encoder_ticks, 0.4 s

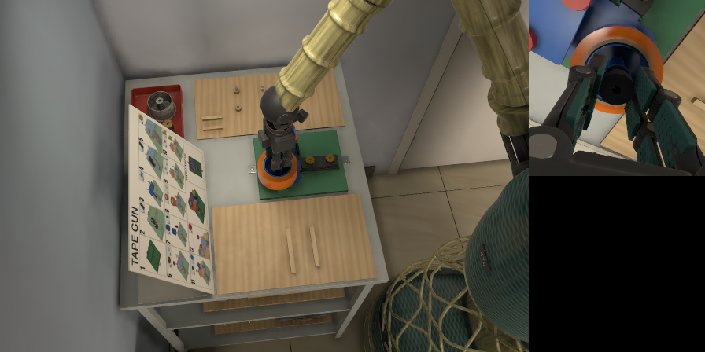R joints 150 18 -4 121 -28 -29 -5, 611 -345 117, 0 1 -100, -29 96 0, 31. Torso joints 662. Base. Camera 682 320 1286, -2 -46 -89, -100 7 -1
3753,2252,2001,3430,1734,1720,1987,31,662,0,0,2048

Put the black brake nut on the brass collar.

3747,2203,1971,3432,1845,1743,2140,21,662,0,0,2048
